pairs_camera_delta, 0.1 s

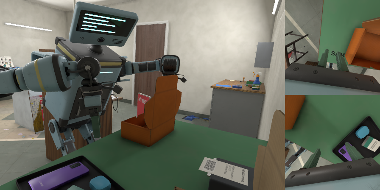R -155 117 617, 7 98 18, 22 16 -96, 80. L 142 37 1039, -4 98 20, -57 14 -81, 26. Base. Camera 358, 4 -98 -20

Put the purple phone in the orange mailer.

R: position x=-23 y=+6 z=-31 rotation rx=+0.3 ry=-9.3 rz=+0.4 | L: position x=+0 y=+1 z=+0 | base forward=+0 left=+0 turn_left=+0.0
